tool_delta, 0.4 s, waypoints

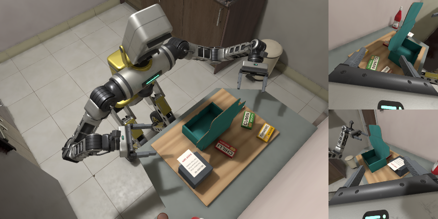R -73 809 383, 96 21 17, 19 -9 -98, 110. L 375 847 651, -22 36 -91, -97 5 26, 96. Base. Camera 1025, -2 84 54, 100 3 0

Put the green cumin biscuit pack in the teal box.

L422468576486453503479 B500500500
